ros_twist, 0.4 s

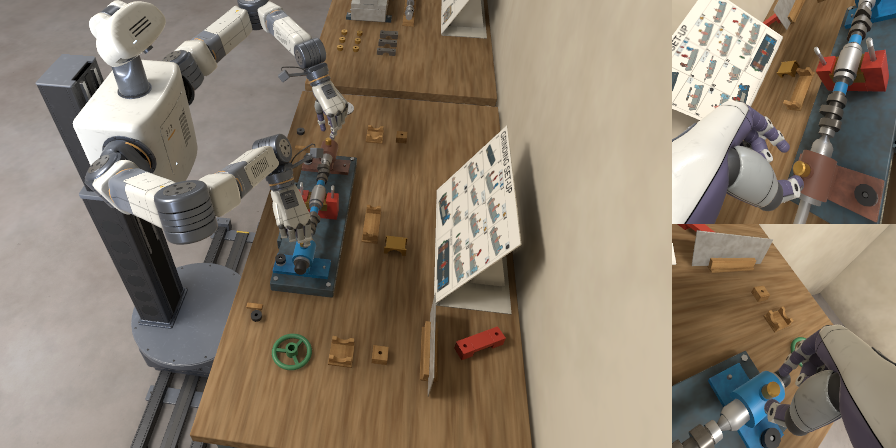R 488 -198 159, 6 0 -100, 49 -87 3, 17, tips 15 24 124, 15 70 125, 7 43 74, -10 40 66, -21 39 59. L 490 201 174, -1 -3 -100, -71 71 -1, 17, tips 15 -24 124, 15 -70 126, 7 -43 74, -10 -40 66, -21 -39 59. Base. Camera 691 -1041 1145, -10 67 -74, 99 14 0

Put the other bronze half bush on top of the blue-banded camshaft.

right_twist: {linear: {x: 0.000, y: 0.000, z: 0.011}, angular: {x: 0.00, y: 0.00, z: 0.00}}
right_gripper: {position: 0.018}
right_thumb: {thumb_x: 0.000, thumb_y: 0.000, thumb_z: 0.000}
right_index: {index_x: 0.000, index_y: 0.004, index_z: 0.001}
right_middle: {middle_x: -0.001, middle_y: 0.000, middle_z: 0.007}
right_ring: {ring_x: 0.000, ring_y: 0.000, ring_z: 0.000}
right_little: {little_x: 0.000, little_y: 0.000, little_z: 0.000}
left_twist: {linear: {x: 0.000, y: 0.000, z: 0.000}, angular: {x: 0.00, y: 0.00, z: 0.00}}
left_gripper: {position: 0.017}
left_thumb: {thumb_x: 0.000, thumb_y: 0.000, thumb_z: 0.000}
left_index: {index_x: 0.000, index_y: 0.000, index_z: 0.000}
left_middle: {middle_x: 0.000, middle_y: 0.000, middle_z: 0.000}
left_ring: {ring_x: 0.000, ring_y: 0.000, ring_z: 0.000}
left_little: {little_x: 0.000, little_y: 0.000, little_z: 0.000}
cmd_vel: {linear: {x: 0.000, y: 0.000}, angular: {z: 0.000}}
